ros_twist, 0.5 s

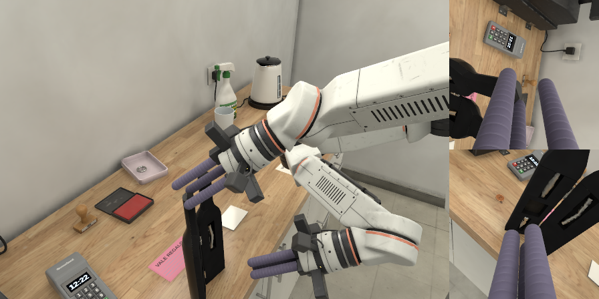R 620 -52 154, 83 -34 -45, 30 -41 86, 9. L 735 -116 311, 77 -18 -61, 60 -11 79, 29. Camera 787 349 680, -21 -83 -52, -97 25 0

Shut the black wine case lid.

right_twist: {linear: {x: -0.074, y: -0.094, z: 0.005}, angular: {x: -0.24, y: 0.05, z: 0.64}}
right_gripper: {position: 0.000}
left_twist: {linear: {x: 0.000, y: -0.001, z: 0.000}, angular: {x: 0.00, y: 0.00, z: 0.00}}
left_gripper: {position: 0.018}
